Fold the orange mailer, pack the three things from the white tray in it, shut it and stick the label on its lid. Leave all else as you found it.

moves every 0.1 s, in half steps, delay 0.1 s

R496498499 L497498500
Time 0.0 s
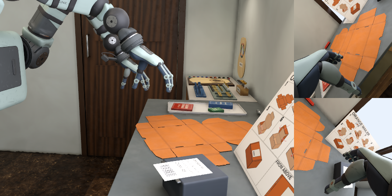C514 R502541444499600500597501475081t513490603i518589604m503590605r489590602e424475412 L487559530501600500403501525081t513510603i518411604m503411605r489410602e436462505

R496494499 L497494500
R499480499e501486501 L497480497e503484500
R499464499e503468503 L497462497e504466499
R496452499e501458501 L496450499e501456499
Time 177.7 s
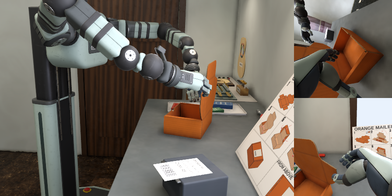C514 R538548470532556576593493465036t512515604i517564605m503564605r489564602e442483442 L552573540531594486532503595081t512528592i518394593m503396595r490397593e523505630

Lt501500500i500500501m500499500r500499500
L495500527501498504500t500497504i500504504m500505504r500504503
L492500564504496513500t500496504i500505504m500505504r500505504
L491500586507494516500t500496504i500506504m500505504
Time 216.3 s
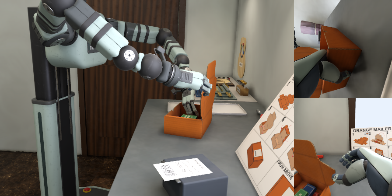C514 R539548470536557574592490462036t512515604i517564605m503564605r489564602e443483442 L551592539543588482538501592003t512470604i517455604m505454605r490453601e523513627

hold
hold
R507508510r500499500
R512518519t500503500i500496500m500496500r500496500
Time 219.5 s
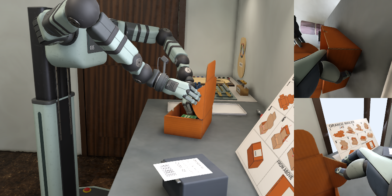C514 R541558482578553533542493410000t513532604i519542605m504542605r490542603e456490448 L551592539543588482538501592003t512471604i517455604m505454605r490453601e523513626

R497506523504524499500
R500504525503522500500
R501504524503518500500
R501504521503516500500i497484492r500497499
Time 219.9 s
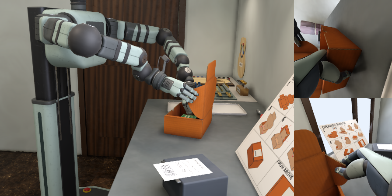C514 R539557486584551519526494404000t514533604i519543606m504542604r490540602e457509447 L551592539543588482538501592003t512471604i517455603m505455605r490453601e523513626

R502504523503516500500
R501506516503514500500t501514495i498490497m500497499r500499499
R500506506501502501500t500501500i501498500m500499500r501500500
R500504500503494503500t500499500i501500500m500501500r500501500
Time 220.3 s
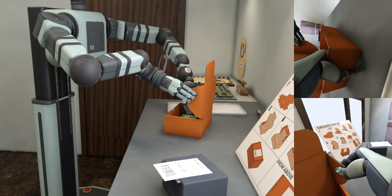C514 R539557488585551511515495401000t514532604i518544606m503542605r490539601e455531452 L551592539543588482538501592003t512471604i517455603m505455605r490453601e523513626

R500502497503490503500i501501500r500502500
R499502496500488503500i501499500r500501500
R496500493499486501500i501499500
R496500493500484503500t500497499i501501499m500503499r500503500
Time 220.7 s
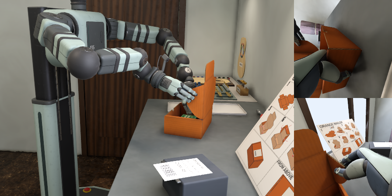C514 R538557487583552518525495403001t514531604i520546607m503544605r490541602e455520448 L551592539543588482538501592003t512471604i517455603m505455604r490453601e523513626

R494498494500484503500t500493499i501509499m500509499r500507500
R492500491500482503500t499489500i500509497m500513500r500512500e506380494
R490498487499482501500t499492501i499514496m500510501r500509500e504376504
R490496481499480501500t499500500i497507496m500501501r500506500e494394508
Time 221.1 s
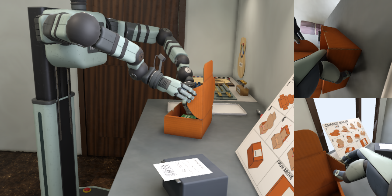C514 R536557487580553528536495407017t514523604i520553605m503553604r490550602e456502446 L551592539543588482538501592003t512471604i517455604m505455605r490453601e523513626

R489496480497476503500t499500500i498504500m500501500r499506500
R488494479499474501500t499497500i499501502m500503500r499508500
R490492479499470501500m500505500r500506500e476460498
R496492476497462500500t500495500i500502501m500505500r500505500
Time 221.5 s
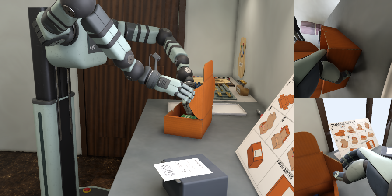C514 R533556484573554542552495415024t513521604i518559605m503557605r489558602e453483448 L551592539543588482538501592003t512471604i517455604m505455605r490453601e523513626

R503492472497454500500t500498500i500501500r500501500
R510494468497450500500t500496500i500503500m500504500r500504500
R518496466496448501500t500499500i500501500m500502500r500501500
R525500468497448503500t500496500i500504500m500504500r500504500
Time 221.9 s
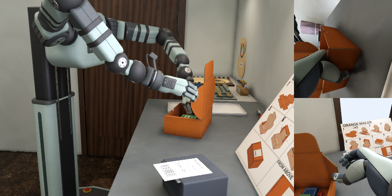C514 R534554478555556563578493438032t512517604i518561605m503561605r489562602e446480445 L551592539543588482538501592003t512471604i517455603m505455605r490453601e523513626

R532502469497450503500t500499500i500502500m500502500r500501500
R546502470497450503500t500496500i500504500m500504500r500504500
R553504474497452503500
R534504484499470501500
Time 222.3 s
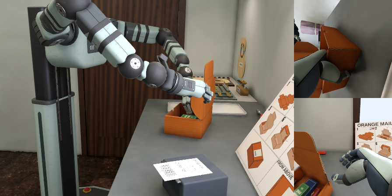C514 R541554471527558577596493472038t512514604i518565605m503565605r489565602e451485446 L551592539543588482538501592003t512471604i517455603m505455605r490453601e523513626

R513502493
hold
hold
R509504533499492499500t500498500i500501500m500501500r500501500
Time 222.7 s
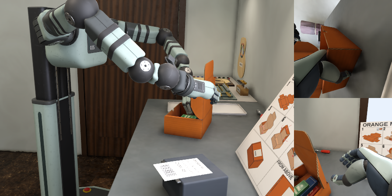C514 R544554470520558579598493481041t512513604i518566605m503566605r489567602e455490447 L551592539543588482538501592003t512471604i517455603m505455604r490453601e523513626

R517506567499486499500
R511508572504492504500t500496500i500504500m500504500r500504500e518496516
R499506562507502510500t501499500i500501500m500501500r500501500e507488507
R495504549507508507500
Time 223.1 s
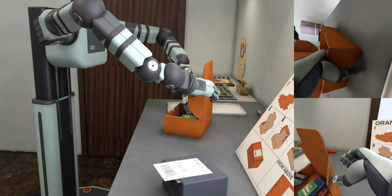C514 R546556483514557581599495486045t511510604i518568605m503568605r489569602e459490450 L551592539543589482538501592003t512471604i517455603m505455604r490453601e523513626

R498502541503508503500t502503500i500498500m500498500r500498500
R504502533501510501500t501502500i500499500m500500501r500497500
R504502524500514500500t502509500i500495500m500498500r500494500
R505500517500516500500t503520497i499489499m500494499
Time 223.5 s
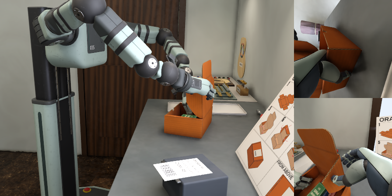C514 R545556491519556581598498479042t511512604i518567605m503568605r489567602e460487451 L551592539543588482538501592003t512471604i517455603m505455604r490453601e523513626

R507500513500518500500t503524495i499486498m500492498r500496500
R507502513500518500500t504528491i499483496m500490498r500496500
R508502511500518500500t502519493
R510500510500518500500t502516493i500483495m500492498r500495500
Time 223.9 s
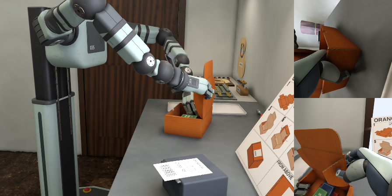C514 R547556493531556577593497464009t513535600i517555604m503558603r489560602e460484452 L551592539543588482538501592003t512471604i517455603m505455604r490453601e523513626

R510502507500516500500t501513495i500484495m500493499r500493500
R508502506500512500500t501514494i500485495m500493499r500493500
R507502504500510500500t501515493i500488496m500494499r500494500
R508502506499506499500t502517492i500486496m500494499r500496500
